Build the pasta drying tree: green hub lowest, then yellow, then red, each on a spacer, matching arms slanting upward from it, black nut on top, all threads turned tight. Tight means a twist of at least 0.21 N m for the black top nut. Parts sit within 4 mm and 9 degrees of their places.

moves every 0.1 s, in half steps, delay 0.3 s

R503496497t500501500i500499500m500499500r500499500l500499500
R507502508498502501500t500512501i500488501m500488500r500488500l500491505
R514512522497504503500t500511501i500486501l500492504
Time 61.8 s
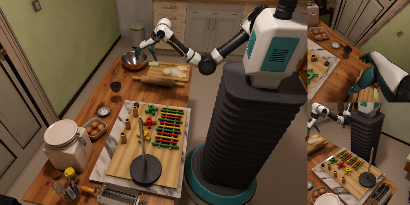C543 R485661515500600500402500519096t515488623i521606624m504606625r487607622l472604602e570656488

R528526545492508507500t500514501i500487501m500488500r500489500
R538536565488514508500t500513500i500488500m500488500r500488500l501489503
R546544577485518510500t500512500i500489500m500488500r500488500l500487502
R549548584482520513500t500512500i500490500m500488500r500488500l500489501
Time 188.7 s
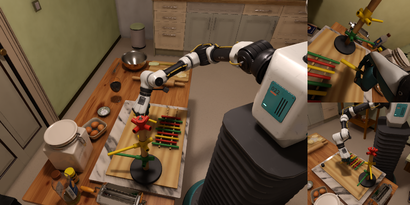C543 R482698425499600502455501411001t518536606i518557608m506545563r490543556l478542551e564634478

R472434437497550521500
R481448442496548520500
R491464450496542517500
R500480463496530511500
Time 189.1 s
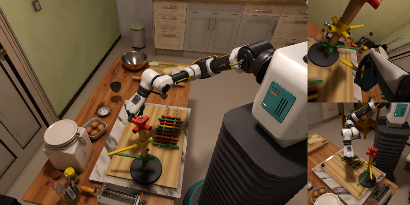C543 R474683411488599504429494430001t518536606i518557608m506545563r490543556l478542551e564649468

R505492475498520507500
R505498488498510504500
R503498495500504503500
hold
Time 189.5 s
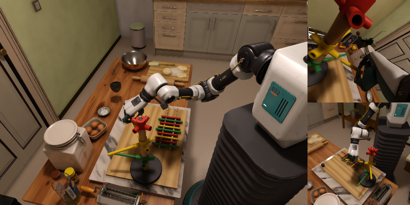C543 R472676402479598505414484451001t518536606i518557608m506545563r490543556l478542551e565668445

hold
hold
R500498497
hold
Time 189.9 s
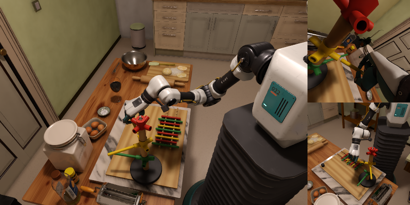C543 R472676401478597505413482454001t518536606i518557608m506545563r490543556l478542551e567671440

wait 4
R502498499
hold
hold
R503498497
hold
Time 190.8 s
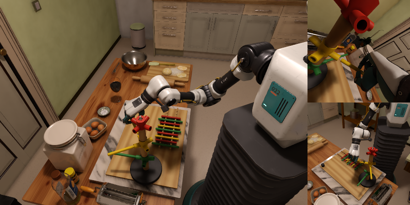C543 R472676401478597505413482454001t518536606i518557608m506545563r490543556l478542551e567671440

hold
R505498493t501504499
R506500489
R507500486499502498500
R507498486
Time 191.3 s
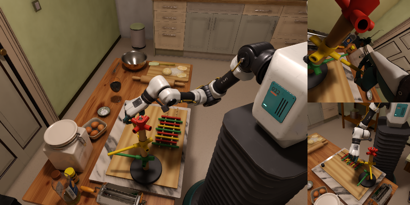C543 R472677401478597505413482454001t518536606i518557608m506545563r490543556l478542551e567671440

R507498486500500500500
R505498488
R503498492
hold
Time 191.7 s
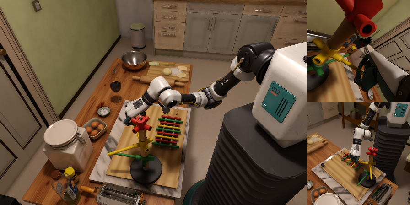C543 R473677399478597505412483455001t518535606i518557608m506545563r490543556l478542551e568673437

hold
Rt501506498i502493496
R502498496500500503500t502511494i503488492m500500501r500500501l501499501
R503498492499498511500t502516491i503485489
R505498488496494522500
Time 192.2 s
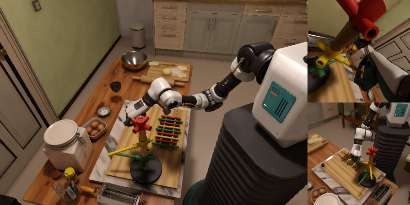C543 R474677398478597505413483454001t518535606i518557608m506545563r490543556l478542551e568674434

R508500488491492532500i504484489m500500499r500501499l500500499
R511500491485492537500t502515492l500501499
R509500492480494538500
R506500492480494538500
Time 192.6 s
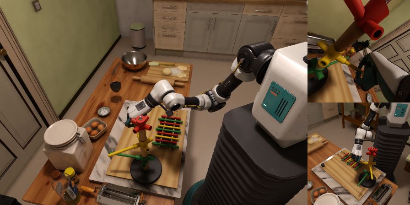C543 R474677397468595502416472453000t518536606i519557608m506545564r490543557l479541552e572675435

R506502492484494533500
R506502492487494525500
R502500490500500500500
R499498490513506475500
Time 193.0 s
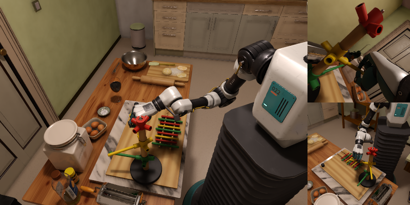C543 R475677395444582489429446454000t518536606i519557608m506545563r490543556l478542551e586674442

R498496489520508462500
R501498489521508460500
R499496496513504473500
R498496501
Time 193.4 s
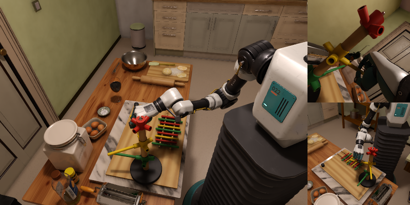C543 R475677394448585491427450454000t518536606i519557608m506545563r490543556l478542551e588675440

R501496504503502497500
R504498502502504499500
hold
hold
